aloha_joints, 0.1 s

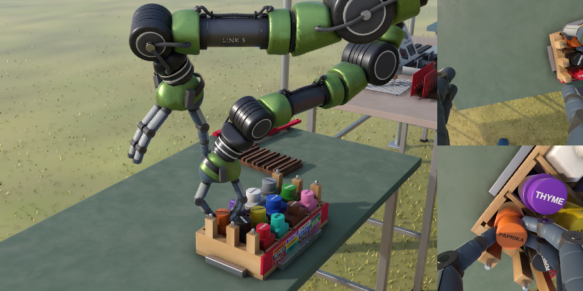R joints -22 21 63 -19 -49 -149, 619 -37 873, -3 -1 -100, -100 2 3, 26, tips 0 -22 145, 12 22 146, -12 21 147. L joints -8 60 31 20 -116 32, 737 89 1091, 17 -2 -99, -92 -36 -15, 126, tips 0 75 145, 12 -74 147, -12 -74 147. Torso joints 769. Base. Camera 829 1111 1529, -16 -91 -39, -98 18 -1
[-0.148, 1.051, 0.535, 0.355, -2.017, 0.565, 1.00, 0.000, 0.075, 0.145, 0.012, -0.074, 0.147, -0.012, -0.074, 0.147, -0.378, 0.368, 1.095, -0.337, -0.856, -2.603, 0.21, 0.000, -0.022, 0.145, 0.012, 0.022, 0.146, -0.012, 0.021, 0.147, 0.769, 0.000, 0.000, 0.000]

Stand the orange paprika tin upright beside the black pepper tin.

[-0.148, 1.053, 0.530, 0.355, -2.016, 0.564, 1.00, 0.000, 0.075, 0.145, 0.012, -0.074, 0.147, -0.012, -0.074, 0.147, -0.378, 0.368, 1.093, -0.338, -0.855, -2.603, 0.15, 0.000, -0.023, 0.145, 0.012, 0.021, 0.146, -0.012, 0.020, 0.147, 0.768, 0.000, 0.000, 0.000]
